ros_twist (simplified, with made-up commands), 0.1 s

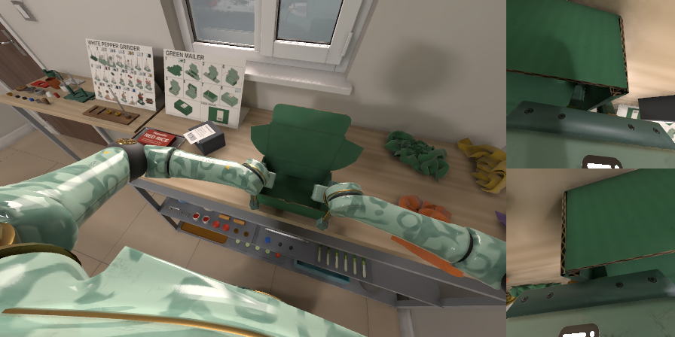R 493 -126 29, 58 0 -81, 1 100 0, 9. L 496 110 42, 62 4 -79, 0 100 5, 20. Base. Head 17 52. Camera 122 23 565, 59 18 -78, 29 -96 0

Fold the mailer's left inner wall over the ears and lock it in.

right_twist: {linear: {x: 0.000, y: 0.000, z: 0.000}, angular: {x: 0.00, y: 0.00, z: 0.00}}
right_gripper: {position: 0.000}
left_twist: {linear: {x: 0.000, y: 0.000, z: 0.000}, angular: {x: 0.01, y: 0.01, z: -0.06}}
left_gripper: {position: 0.010}
cmd_vel: {linear: {x: 0.000, y: 0.000}, angular: {z: 0.00}}
head: {pan: 0.00, tilt: 0.00}
